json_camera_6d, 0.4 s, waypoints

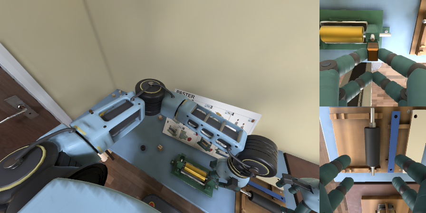R 439 316 368, 0 71 71, 48 -62 62, 58, tips 19 -37 131, 19 37 131, -19 37 131, -19 -37 131. L 223 267 405, 0 71 70, 88 34 -34, 8, tips 19 12 130, 19 -12 130, -19 -6 128, -19 6 128. Base. Camera 637, 0 -71 -71
{"right": {"position": [0.439, 0.316, 0.368], "rotation": [-0.879, -0.339, 0.335, 0.477, -0.622, 0.621], "gripper": 0.058, "thumb": [0.019, -0.037, 0.131], "index": [0.019, 0.037, 0.131], "middle": [-0.019, 0.037, 0.131], "ring": [-0.019, -0.037, 0.131]}, "left": {"position": [0.223, 0.267, 0.405], "rotation": [0.479, -0.618, 0.623, 0.878, 0.337, -0.341], "gripper": 0.008, "thumb": [0.019, 0.012, 0.130], "index": [0.019, -0.012, 0.130], "middle": [-0.019, -0.006, 0.128], "ring": [-0.019, 0.006, 0.128]}, "base": [0.000, 0.000, 0.000]}

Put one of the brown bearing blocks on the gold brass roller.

{"right": {"position": [0.439, 0.316, 0.368], "rotation": [-0.879, -0.339, 0.335, 0.477, -0.622, 0.621], "gripper": 0.059, "thumb": [0.019, -0.037, 0.131], "index": [0.019, 0.038, 0.131], "middle": [-0.019, 0.037, 0.131], "ring": [-0.019, -0.037, 0.131]}, "left": {"position": [0.222, 0.285, 0.424], "rotation": [0.477, -0.620, 0.623, 0.879, 0.335, -0.339], "gripper": 0.000, "thumb": [0.019, 0.000, 0.125], "index": [0.019, 0.006, 0.122], "middle": [-0.019, 0.006, 0.122], "ring": [-0.019, -0.005, 0.122]}, "base": [0.000, 0.000, 0.000]}
